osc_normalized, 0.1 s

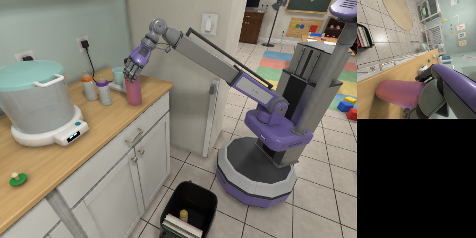R 857 -79 1013, 42 -32 -85, 48 87 -10, 74, tips 15 3 122, 21 91 122, 4 94 124, -13 91 120, -28 88 105. Camera 934 764 1374, -26 -76 -60, -95 32 2

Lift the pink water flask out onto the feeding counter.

[0.000, 0.000, 0.000, 0.000, 0.000, 0.000, -0.94, -0.001, -0.011, 0.002, 0.000, 0.016, -0.006, 0.000, 0.019, 0.000, 0.003, 0.017, 0.000, -0.002, 0.013, -0.004]
